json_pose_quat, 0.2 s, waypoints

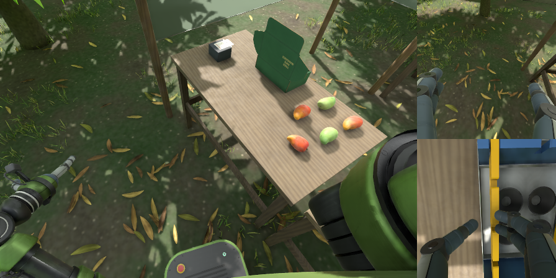R 71 -923 110, -15 0 -99, -33 94 5, 24, tips 0 -21 145, 12 21 147, -12 20 147. L 470 384 245, 77 28 -57, 34 -94 0, 126, tips 0 75 145, 12 -74 147, -12 -74 147. Base. Head -16 57. Camera 98 -21 808, 53 -15 -84, -27 -96 0
{"right": {"position": [0.071, -0.923, 0.110], "rotation": [0.074, 0.167, -0.983, -0.013], "gripper": 0.024, "thumb": [0.000, -0.021, 0.145], "index": [0.012, 0.021, 0.147], "middle": [-0.012, 0.020, 0.147]}, "left": {"position": [0.470, 0.384, 0.245], "rotation": [0.082, -0.874, -0.153, -0.454], "gripper": 0.126, "thumb": [0.000, 0.075, 0.145], "index": [0.012, -0.074, 0.147], "middle": [-0.012, -0.074, 0.147]}, "base": [0.000, 0.000, 0.000], "head": [-0.273, 0.992]}

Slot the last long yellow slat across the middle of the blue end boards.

{"right": {"position": [0.101, -0.956, 0.120], "rotation": [0.136, 0.220, -0.966, 0.010], "gripper": 0.025, "thumb": [0.000, -0.022, 0.145], "middle": [-0.012, 0.020, 0.146]}}
